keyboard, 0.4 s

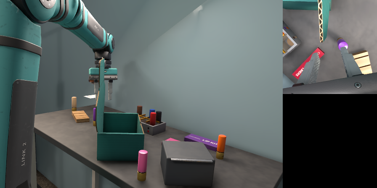R -147 207 934, 6 98 -16, -94 0 -35, 42. Base. Camera 329, 1 19 98, 100 -6 0

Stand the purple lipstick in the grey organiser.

> a13 f9 s8 k1 e2
